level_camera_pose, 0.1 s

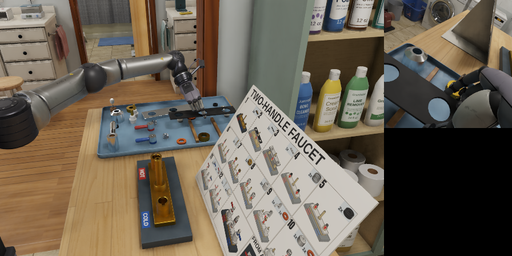R 30 495 964, 37 93 7, 19 0 -98, 31, tips 13 8 105, 13 67 105, 5 37 56, -8 34 51. Base. Camera 1438, -1 50 86, 100 1 0
R508624491537593507519500402031t500500500i500500500m500500500r500500500 B500500500

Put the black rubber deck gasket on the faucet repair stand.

R504609482538593501503500400017t500513499i501488499m500500498r500500499
